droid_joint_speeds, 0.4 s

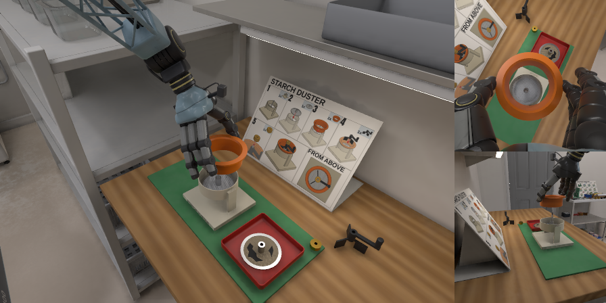R joints 13 24 30 112 124 -56 27, 697 -19 231, 22 -48 -85, -91 -41 0, 124, tips 0 -76 176, 30 95 176, 0 71 179, -30 96 176. Torso joints 516. Camera 337 -498 686, 49 62 -61, 78 -62 0

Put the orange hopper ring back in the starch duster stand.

[-0.13, 0.16, -0.05, 0.04, -0.16, 0.05, 0.27, 0.29, 0.000, 0.000, 0.000, 0.000, 0.000, 0.000, 0.000, 0.000, 0.000, 0.000, 0.000, 0.000, 0.000]
